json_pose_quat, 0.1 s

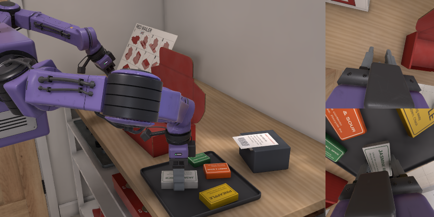R 419 -311 17, 0 0 -100, -57 -82 0, 57. L 509 239 144, 50 -3 -86, -6 -100 0, 36. Base. Camera -72 -1025 596, 49 78 -39, 84 -54 -3
{"right": {"position": [0.419, -0.311, 0.017], "rotation": [0.001, -0.955, 0.296, 0.002], "gripper": 0.057}, "left": {"position": [0.509, 0.239, 0.144], "rotation": [0.006, 0.965, -0.030, 0.261], "gripper": 0.036}, "base": [0.000, 0.000, 0.000]}

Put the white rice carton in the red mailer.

{"right": {"position": [0.419, -0.310, 0.041], "gripper": 0.055}}
